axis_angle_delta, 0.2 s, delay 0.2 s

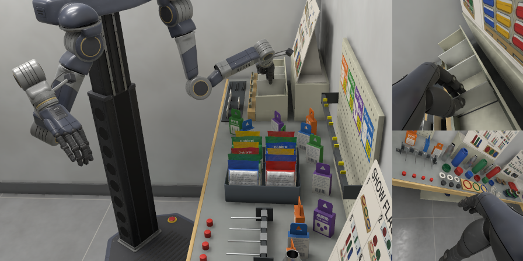R 291 -445 1108, 0 -1 -100, 100 0 0, 96, tips 15 -12 123, 21 106 124, 4 106 125, -13 107 122, -28 104 102. L 260 573 939, 0 16 -99, 59 -79 -13, 0, tips 14 -39 124, 24 -51 125, 6 -53 125, -10 -43 56, -22 -41 51. Base. Camera 1258 -972 1708, -61 63 -48, 75 65 -9

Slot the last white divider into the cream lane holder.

right position: 0.0 0.0 0.0; thumb: 0.0 0.0 0.0
left position: 0.4 0.2 -1.6; rotation: -0.59 0.81 0.01 3.6; thumb: 0.1 -1.3 -0.4; index: -0.2 0.6 -0.2; middle: 0.0 0.6 -0.3; ring: 0.0 0.0 0.0; little: 0.0 0.0 0.0
base: 0.0 0.0 0.0
